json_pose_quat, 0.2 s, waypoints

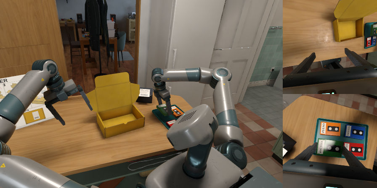R 582 -321 969, -3 -31 -95, -99 11 0, 107. L 570 231 1111, -2 -34 -94, -8 -94 34, 128. Base. Camera -177 358 1631, 73 -47 -49, -52 -85 5
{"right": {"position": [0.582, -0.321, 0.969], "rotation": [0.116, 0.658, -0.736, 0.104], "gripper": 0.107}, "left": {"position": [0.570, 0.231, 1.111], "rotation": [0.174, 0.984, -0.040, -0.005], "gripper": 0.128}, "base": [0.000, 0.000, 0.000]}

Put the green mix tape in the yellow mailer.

{"right": {"position": [0.590, -0.281, 1.001], "rotation": [0.099, 0.763, -0.627, 0.122], "gripper": 0.098}, "left": {"rotation": [0.174, 0.984, -0.040, -0.004]}, "base": [0.000, 0.000, 0.001]}
